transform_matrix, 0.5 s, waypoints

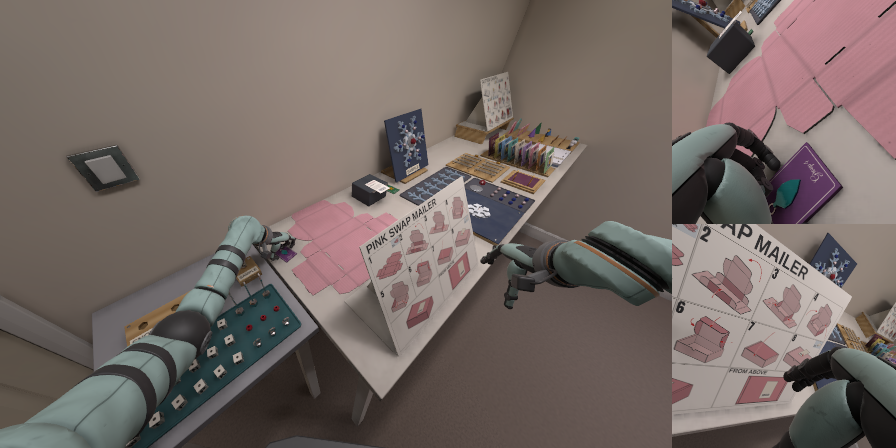R 434 -274 219, 0 0 -100, 100 0 0, 81, tips 13 -10 103, 18 89 104, 3 90 105. L 646 247 2, 0 0 -100, -84 54 0, 35, tips 13 -7 94, 13 -71 94, 5 -37 63. Base. Camera 148 8 595, 74 8 -66, 10 -99 -1
right matrix: 0.000 1.000 -0.002 0.434 1.000 0.000 0.001 -0.274 0.001 -0.002 -1.000 0.219; gripper: 0.081; thumb: 0.013 -0.010 0.103; index: 0.018 0.089 0.104; middle: 0.003 0.090 0.105
left matrix: -0.539 -0.842 -0.004 0.646 -0.842 0.539 0.000 0.247 0.002 0.003 -1.000 0.002; gripper: 0.035; thumb: 0.013 -0.007 0.094; index: 0.013 -0.071 0.094; middle: 0.005 -0.037 0.063
base: 0.000 0.000 0.000

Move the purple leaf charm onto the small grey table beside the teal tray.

right matrix: 0.000 1.000 -0.001 0.434 1.000 0.000 0.001 -0.274 0.001 -0.001 -1.000 0.220
left matrix: -0.539 -0.843 -0.002 0.645 -0.843 0.539 -0.002 0.247 0.003 0.001 -1.000 -0.002; gripper: 0.028; thumb: 0.013 -0.009 0.091; index: 0.013 -0.067 0.091; middle: 0.005 -0.036 0.063
